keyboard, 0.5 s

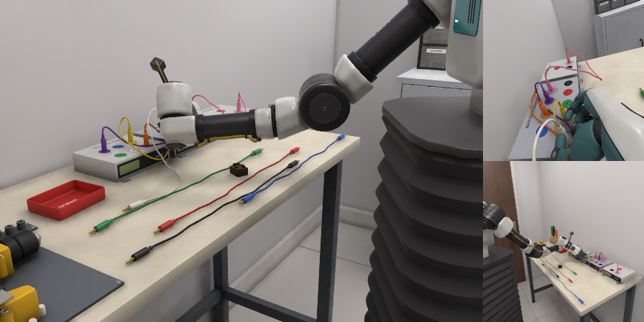R -178 315 1172, -55 60 59, 73 0 68, 11, tips 18 29 107, 17 66 108, 6 43 74, -10 41 64, -21 39 59. Base. Camera 390, 0 33 94, 100 1 0

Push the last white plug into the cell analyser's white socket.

> d23 r9 s36 q19 l5 x1 thumb 0 1 -1 index 0 -1 0 ring 0 -1 1 little 0 0 1
